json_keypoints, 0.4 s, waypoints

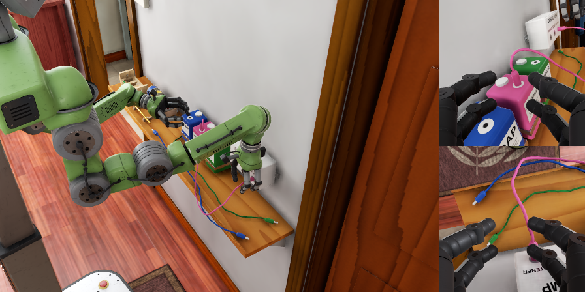R 515 -340 173, -4 6 -100, 32 95 4, 36, tips 18 -26 146, 18 26 147, -18 26 147, -18 -26 147. L 601 92 161, 42 -90 -12, -88 -37 -30, 35, tips 19 26 147, 18 -26 146, -18 -26 146, -18 26 146. Base. Camera -203 -1043 1140, 51 58 -63, 76 -65 1
{"right": {"points": [520.6, -347.1, 292.8, 506.6, -366.4, 171.9, 524.4, -313.5, 174.3], "thumb": [18.3, -26.0, 146.4], "index": [18.4, 25.9, 146.7], "middle": [-18.4, 26.0, 146.7], "ring": [-18.4, -26.0, 147.0]}, "left": {"points": [550.4, 199.7, 175.1, 576.7, 81.4, 152.8, 625.2, 102.0, 169.7], "thumb": [18.6, 25.7, 146.7], "index": [18.4, -25.6, 146.4], "middle": [-18.4, -26.2, 146.4], "ring": [-18.4, 26.3, 146.4]}, "base": [0.0, 0.0, 0.000]}

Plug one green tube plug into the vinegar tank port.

{"right": {"points": [505.5, -386.3, 278.3, 491.2, -395.7, 156.2, 524.0, -350.1, 161.9], "thumb": [18.3, -26.2, 146.3], "index": [18.4, 26.5, 146.2], "middle": [-18.4, 26.5, 147.0], "ring": [-18.4, -26.1, 146.9]}, "left": {"points": [573.8, 247.8, 197.5, 573.0, 140.5, 137.0, 620.0, 137.9, 166.3], "thumb": [18.7, 25.8, 146.7], "index": [18.4, -25.8, 146.4], "middle": [-18.4, -26.5, 146.3], "ring": [-18.4, 26.6, 146.3]}}
